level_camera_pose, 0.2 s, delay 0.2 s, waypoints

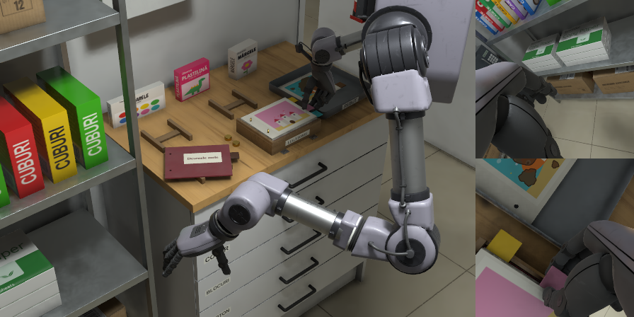R 212 1180 1876, -48 78 -39, 61 62 50, 9, tips 15 39 122, 22 65 125, 5 62 124, -12 42 57, -28 40 51. L -85 1060 1062, 0 100 0, 98 0 -22, 96, tips 15 12 123, 26 -105 124, 5 -106 125, -16 -106 122, -40 -102 103. Base. Camera 1239, 0 59 81, 100 0 0
R553795719452578461561562550009t500500500i500500500m500500500r500500500l500500500 L479765515500600500598500478096t500500500i500500500m500500500r500500500l500500500 B500500500

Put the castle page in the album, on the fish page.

R553795719452579461561562550029t500487503i500505500m500506501r500497508l500498506
